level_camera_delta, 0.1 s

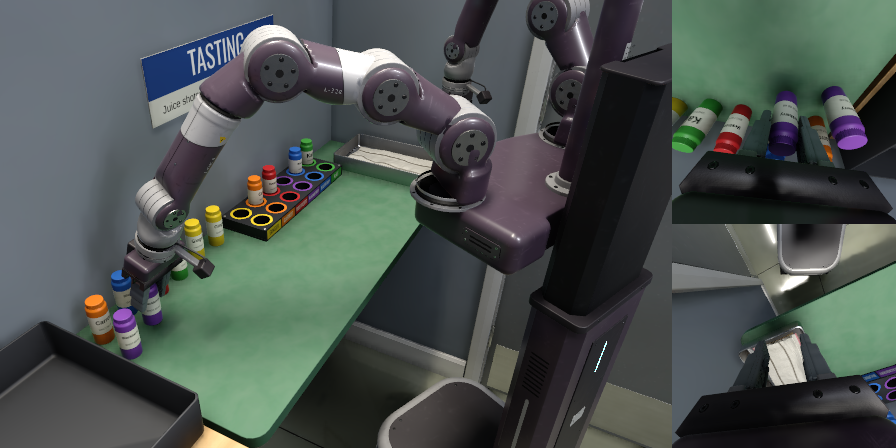R 295 556 1276, 0 100 0, -67 0 -74, 44. L -325 637 747, -30 94 15, -45 -1 -89, 37. Base. Camera 706, 1 54 84, 100 -2 0

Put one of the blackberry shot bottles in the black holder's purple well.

R500500500 L500483500500500500497 B500500500
